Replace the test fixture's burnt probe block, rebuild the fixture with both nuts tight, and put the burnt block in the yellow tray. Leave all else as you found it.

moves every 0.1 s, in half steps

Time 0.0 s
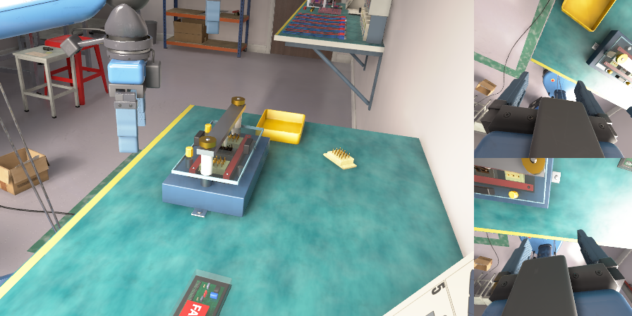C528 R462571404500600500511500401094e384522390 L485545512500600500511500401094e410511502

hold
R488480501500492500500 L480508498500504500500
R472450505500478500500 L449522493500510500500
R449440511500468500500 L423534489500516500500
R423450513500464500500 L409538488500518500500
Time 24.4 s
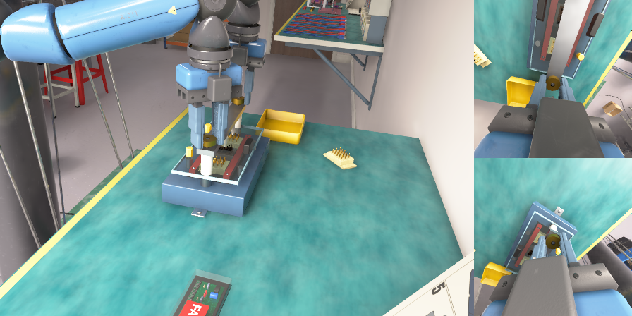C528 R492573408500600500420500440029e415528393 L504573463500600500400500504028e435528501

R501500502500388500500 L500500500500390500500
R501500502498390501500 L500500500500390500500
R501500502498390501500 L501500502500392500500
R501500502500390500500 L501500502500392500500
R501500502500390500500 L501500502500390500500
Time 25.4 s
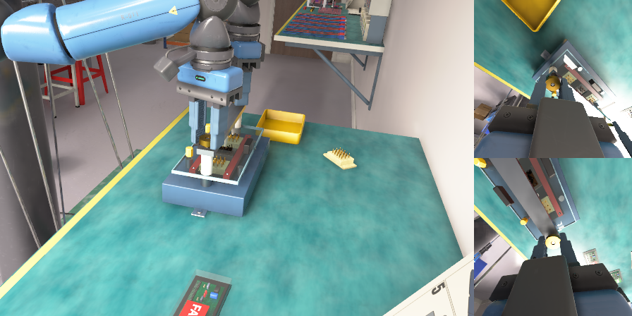C528 R492573408500600501591500459029e415528393 L504573463500600500545500410028e435528500

R499498503500390500500 L501500502500390500500
R499498503500390500500 L501500502500392500500
R499498503500390500500 L501500502500392500500
R499498503500392500500 L501500502500390500500
R499498503500392500500 L501500502500390500500
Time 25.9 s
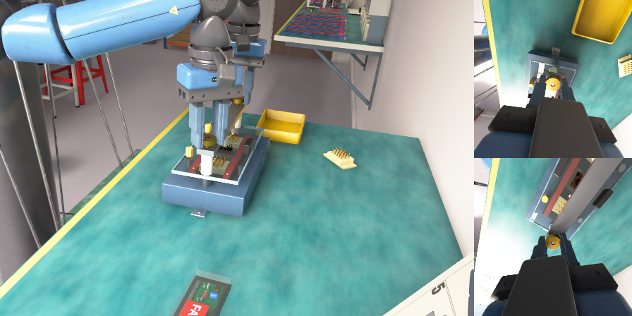C528 R492573408500600500582500558029e415528393 L504573463499600500600500493028e435528500

R499498503500390500500 L501500502500390500500
R499498503500390500500 L501500502500392500500
R499498503500400500513 L499500503500400500514
R499498503500438500500 L499500503500436500500
R499498503500476500500 L499500503500476500500
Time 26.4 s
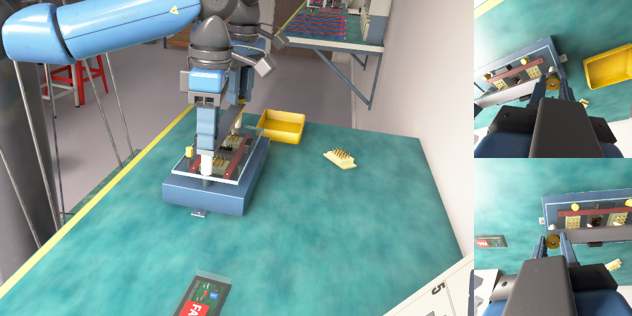C528 R492573408500600500507500600029e415528393 L504573463500600500569500573028e435528501

hold
hold
R500500500
hold
hold
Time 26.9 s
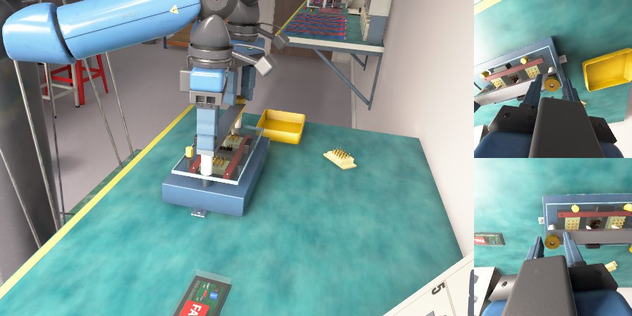C528 R492573408500600500505500600042e415528393 L504573463500600500567500574042e435528501

hold
hold
R498500501500546500500 L500498500500546500500
R498500501500592500500 L500498500500592500500
R500500500500608500500 L500500500500608500500
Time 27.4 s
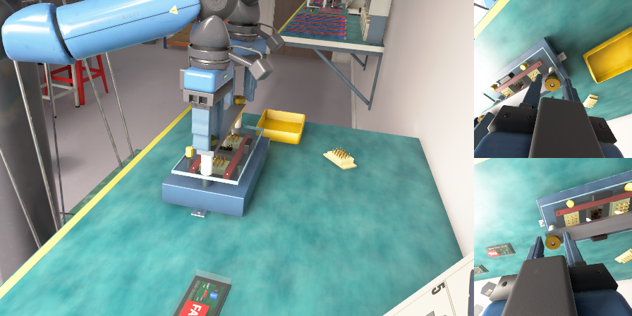C528 R492573408500600500538500593042e415528393 L504573463500600500588500547042e435528501

R500498500500608500500 L500500500500608500500
R500498500500610500500 L500500500500610500500
R500500500500610500500 L500500500500610500500
R500500500500610500500 L500500500499610498500
R500500500500610500500 L500498500499610498500
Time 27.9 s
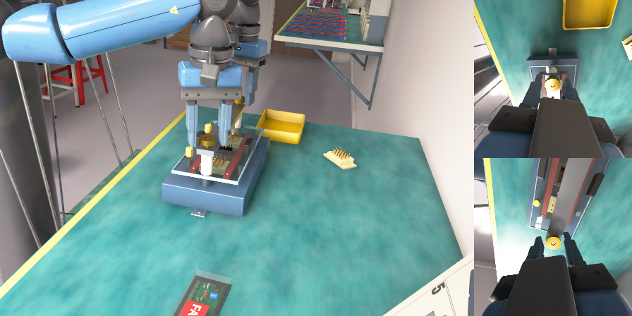C528 R492573408500600500599500514042e415528393 L504573463500600500585500448042e435528501

R500500500500608500500 L500498500500608500500
R500500500500608500500 L500500500502608499500
R500500500500610500500 L500500500500610500500
R500500500500610500500 L500500500500610500500
R500498500500608500500 L500500500500608500500
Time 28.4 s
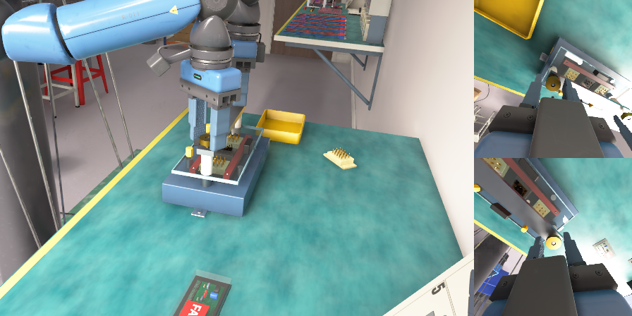C528 R492573408500600500563500422042e415528393 L504573463500600500499500400042e435528501

R500498500500608500500 L498500501500608500500
R500500500500610500500 L500500500500610500500
R500500500500610500500 L500500500502610499500
R500500500502610499500 L500498500502610499500
R500500500502610499500 L500498500500610500500
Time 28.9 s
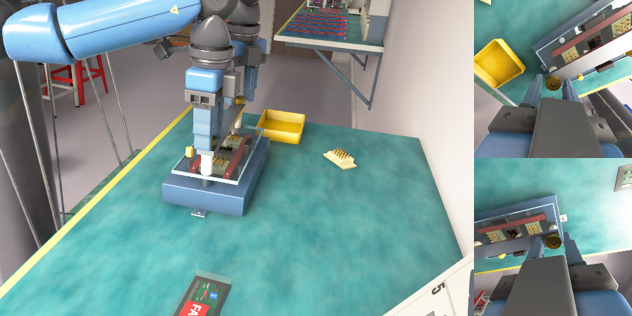C528 R492573408500600501465501406042e415528393 L504573463500600500413500450042e435528501

R498500501500608500500 L500500500500608500500
R498498501500608500500 L500500500500608500500
R500498500500610500500 L500500500500610500500
R500500500500610500500 L500500500500610500500
R500500500500610500500 L500500500500610500500
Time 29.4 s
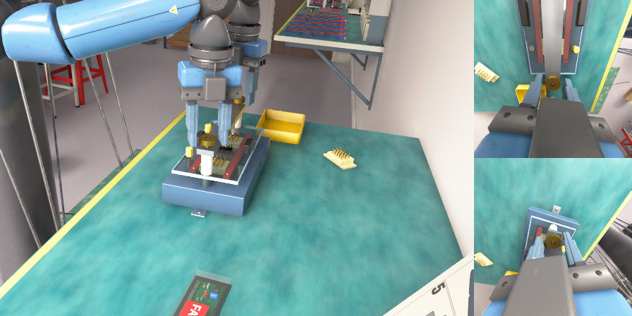C528 R492573408500600500402500482042e415528393 L504573463500600500413500549042e435528500

R500500500500610500500 L500498500500610500500
R500500500500608500500 L500498500500608500500
R500500500500608500500 L500500500499608498500
R500500500500608500500 L498500501500608500500
R500498500499600498460 L498500501500600500460
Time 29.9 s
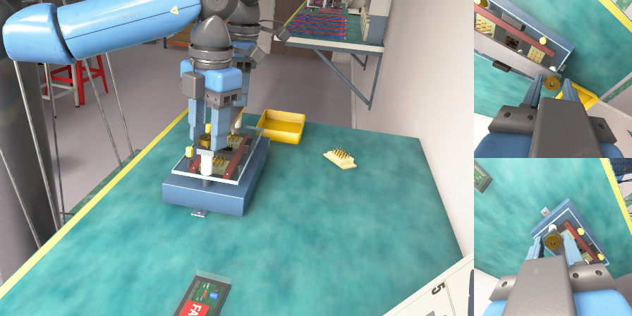C528 R492573408499600500434499575042e415528393 L504573463500600500497500600042e435528501

R500498500499564498460 L500500500500564500460
R500500500500524500460 L500500500500524500460
hold
R500500500500500500468 L501500502500500500471
hold
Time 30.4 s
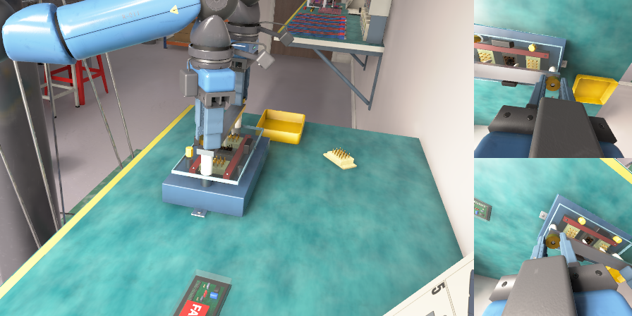C528 R492573408500600500458500591029e415528393 L504573463500600500526500597029e435528500

hold
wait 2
R498500501500454500500 L501498502500452500500
R498500501500408500500 L501498502500406500500
R498500501500392500500 L501498502500392500500
R498500501500390500500 L501498502500390500500
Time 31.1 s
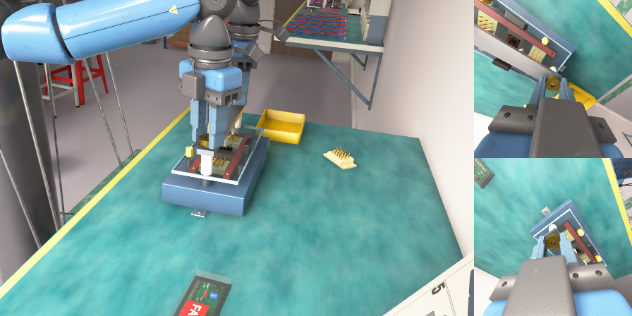C528 R492573408500600500417500556029e415528393 L504573463500600500473500596028e435528501

R498500501500390500500 L501498502500388500500
R500500500500390500500 L501498502500388500500
R500500500498390501500 L501498502500388500500
R500500500498392501500 L501498502500388500500
R501500502500392500500 L501498502501388502500
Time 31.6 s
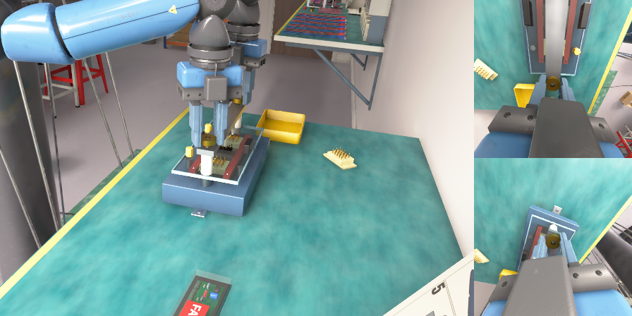C528 R492573408500600500410500457029e415528393 L504573463500600499403500525028e435528501

R501500502500390500500 L501498502501390502500
R501500502498390501500 L501498502500390500500
R501500502498392501500 L501498502500390500500
R501500502500390500500 L501498502500390500500
R501498502500390500500 L501498502500390500500
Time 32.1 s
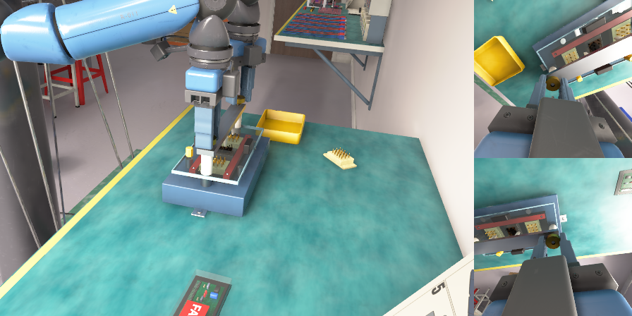C528 R492573408500600501491501400028e415528393 L504573463500600500429500429028e435528501

R501498502498390501500 L501498502500390500500
R501498502500390500500 L501498502500390500500
R501498502500390500500 L501498502498390501500
R501498502500390500500 L501498502498390501500
R502498504500392500500 L501498502500390500500
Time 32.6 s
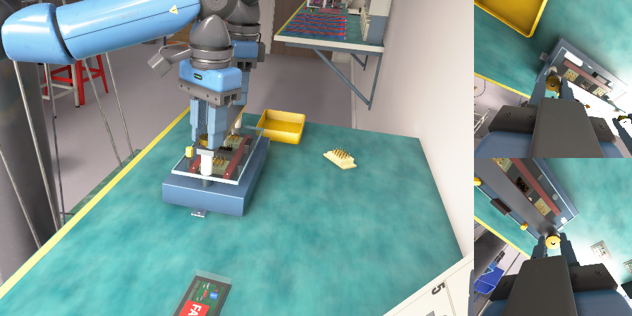C528 R492573408500600501581501442028e415528393 L504573463500600500525500403028e435528500

R502498504500392500500 L501498502500392500500
R500498504500390500500 L501498502500392500500
R500498504500390500500 L501498502500390500500
R499498503500390500500 L500498500500390500500
R499498503500390500500 L501498502500390500500
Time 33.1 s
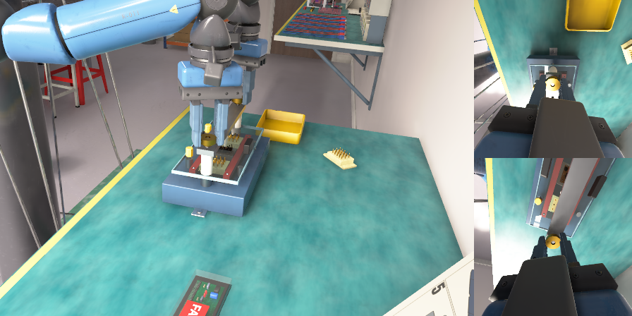C528 R492573408500600500595500530028e415528393 L504573463500600500593500463028e435528501

R499498503500390500500 L501498502500392500500
R499498503500390500500 L501498502500390500500
R499498503501392502500 L501498502500390500500
R499498503500400500514 L501498502500400500514
R499498503500438500500 L501498502500438500500
